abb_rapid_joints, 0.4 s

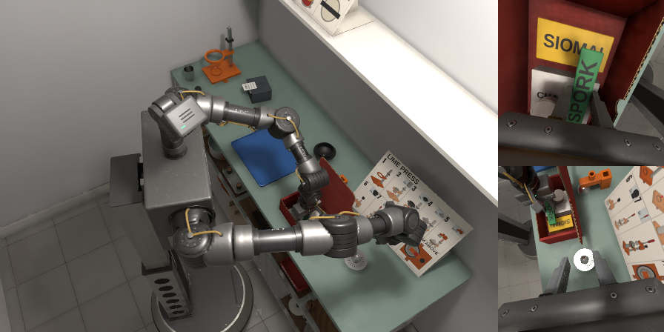R joints 95 10 -136 39 -42 64 -147, 681 -185 260, -15 46 -87, 95 31 0, 39. L joints 75 -4 -115 68 -63 -5 -87, 501 12 57, 0 0 -100, -95 -32 0, 30. Torso joints 923. Base. Camera 129 -714 1531, 11 57 -81, 98 -19 0
T_ROB_R: MoveAbsJ [94.8,10.4,-135.9,38.5,-42.4,63.9,-146.7], vmax, fine, tool0;
T_ROB_R: g_MoveTo 39.1;
T_ROB_L: MoveAbsJ [75.3,-3.8,-114.5,68.1,-63.0,-5.2,-87.5], vmax, fine, tool0;
T_ROB_L: g_MoveTo 30.2;
Set_torso [923.5];
Set_base [0.0,0.0,0.0];

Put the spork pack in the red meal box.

T_ROB_R: MoveAbsJ [94.8,10.5,-135.9,38.5,-42.4,63.9,-146.7], vmax, fine, tool0;
T_ROB_L: MoveAbsJ [74.9,-3.9,-114.7,67.5,-62.6,-5.2,-87.8], vmax, fine, tool0;
T_ROB_L: g_MoveTo 45.2;
